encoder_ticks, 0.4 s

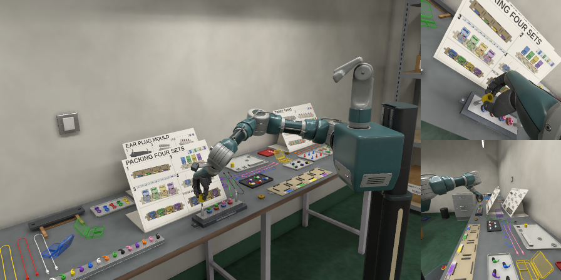R joints 101 11 -107 74 70 -95 117, 650 -27 120, 4 -1 -100, 58 -82 3, 14, tips 15 31 124, 24 59 125, 6 60 125, -10 43 56, -22 42 51. Torso joints 605. Base. Camera 617 1096 668, -1 -96 -27, -100 2 -5
3203,2174,832,2892,2840,964,3379,14,15,31,124,24,59,125,6,60,125,-10,43,56,-22,42,51,605,0,0,2048

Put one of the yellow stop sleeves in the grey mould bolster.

3186,2170,828,2884,2829,974,3385,0,17,42,121,23,53,123,6,56,123,-10,43,55,-21,41,51,605,0,0,2048
